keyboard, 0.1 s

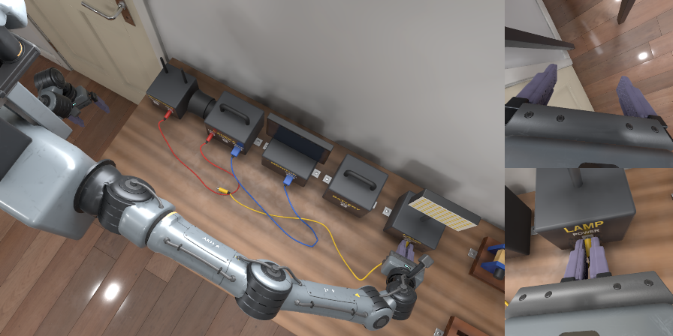R 416 1172 115, 37 66 65, 87 0 -50, 11. L -563 1333 588, 30 94 -13, -89 23 -40, 94. Base. Camera 2110, -1 96 28, 100 1 0

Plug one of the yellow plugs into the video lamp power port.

R> d1 w2 x11
